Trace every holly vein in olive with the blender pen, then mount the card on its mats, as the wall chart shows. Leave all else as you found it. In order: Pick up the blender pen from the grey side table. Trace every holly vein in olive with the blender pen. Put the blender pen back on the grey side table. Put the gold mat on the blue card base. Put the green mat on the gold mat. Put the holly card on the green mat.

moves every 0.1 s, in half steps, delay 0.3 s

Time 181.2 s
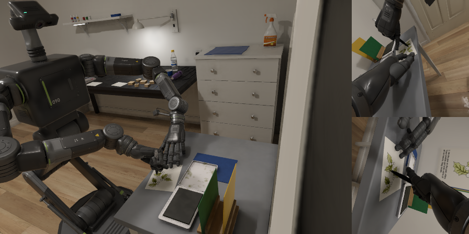C527 R475629391532565431590502544000t564596580i523546556m505544552r487542547l471544552e376578368 L484644442496599487519513597025t561407584i532374612m506359613r479372612l470449600e462569535

R497488499
R503484496
R518466478
R533452459
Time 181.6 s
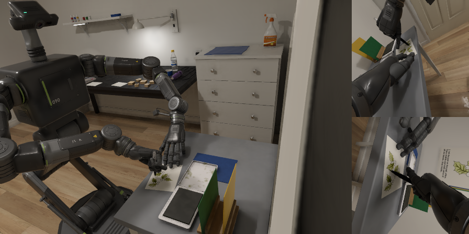C527 R474629390532565431590502544000t564596580i523546556m505544552r487542547l471544552e375577367 L484644442496599487519513597025t561407584i532374612m506359613r479372612l470449600e462569535

R528460466
R512484487
R500496500
hold
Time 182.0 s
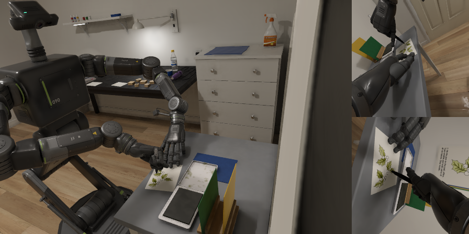C527 R477623386532564431590502544000t564596580i523546556m505544552r487542547l471544552e375574367 L484644442496599487519513597025t561407584i532374612m506359613r479372612l470449600e462569535

hold
hold
hold
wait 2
R525498469
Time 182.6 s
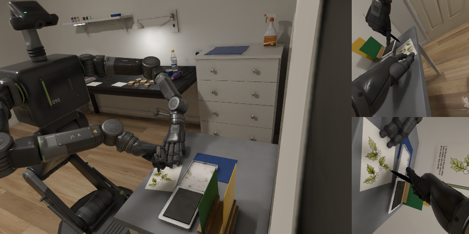C527 R479621384532565431590502544000t564596580i523546556m505544552r487542547l471544552e376573366 L484644442496599487519513597025t561407584i532374612m506359613r479372612l470449600e462569535

R551498441e522486512
R566496422e530482516
R565500425e533488521
R563506426e539496528
R556514434e539500534
